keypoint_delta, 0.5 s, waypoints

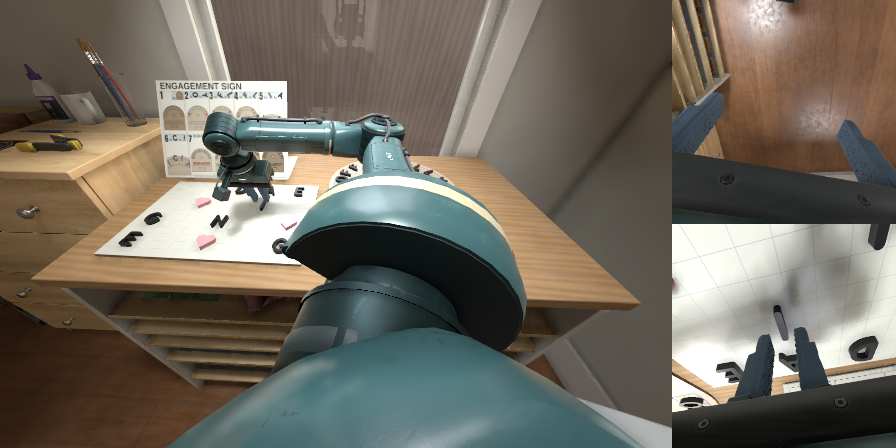R -204 335 510, 3 92 39, -100 1 6, 21. L -386 60 -143, 0 100 0, -31 0 -95, 110. Base. Head -72 40. Camera 1195, 0 64 76, 100 0 0

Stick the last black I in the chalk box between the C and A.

R500515500499499501499499501 L500500500 B500500500
